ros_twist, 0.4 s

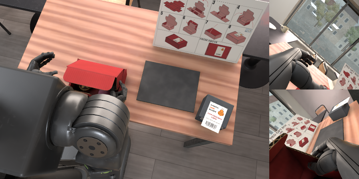R 308 -150 913, 97 19 -15, 16 -97 -19, 0, tips 12 32 103, 19 42 104, 4 44 105, -8 36 47, -18 35 43. L 303 109 1009, 48 -87 -9, -88 -48 -2, 66, tips 12 0 104, 18 -79 106, 3 -78 106, -10 -79 102, -23 -80 90. Base. Camera 25 -288 1812, 29 7 -95, 22 -98 -1

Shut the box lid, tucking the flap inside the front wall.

right_twist: {linear: {x: 0.002, y: 0.001, z: 0.000}, angular: {x: 0.00, y: 0.00, z: 0.00}}
right_gripper: {position: 0.000}
right_thumb: {thumb_x: 0.000, thumb_y: 0.000, thumb_z: 0.000}
right_index: {index_x: 0.000, index_y: 0.000, index_z: 0.000}
right_middle: {middle_x: 0.000, middle_y: 0.000, middle_z: 0.000}
right_ring: {ring_x: 0.000, ring_y: 0.000, ring_z: 0.000}
right_little: {little_x: 0.000, little_y: 0.000, little_z: 0.000}
left_twist: {linear: {x: 0.110, y: -0.113, z: 0.044}, angular: {x: 0.99, y: -0.41, z: -0.72}}
left_gripper: {position: 0.066}
left_thumb: {thumb_x: 0.000, thumb_y: 0.000, thumb_z: 0.000}
left_index: {index_x: 0.000, index_y: 0.000, index_z: 0.000}
left_middle: {middle_x: 0.000, middle_y: 0.000, middle_z: 0.000}
left_ring: {ring_x: 0.000, ring_y: 0.000, ring_z: 0.000}
left_little: {little_x: 0.000, little_y: 0.000, little_z: 0.000}
cmd_vel: {linear: {x: 0.000, y: 0.000}, angular: {z: 0.000}}
